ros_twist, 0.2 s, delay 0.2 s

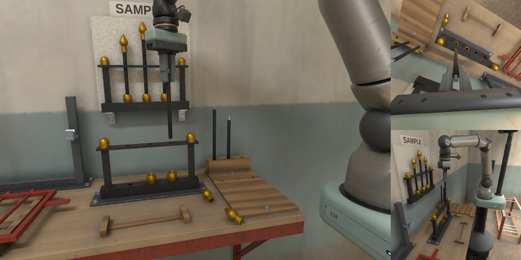R 487 -283 336, 0 0 -100, 86 52 0, 11. Base. Camera 550 364 312, -21 -96 -19, -98 21 -1

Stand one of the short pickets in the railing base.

twist: {linear: {x: -0.004, y: 0.002, z: -0.043}, angular: {x: -0.01, y: -0.02, z: 0.04}}
gripper: {position: 0.000}
cmd_vel: {linear: {x: 0.000, y: 0.000}, angular: {z: 0.00}}
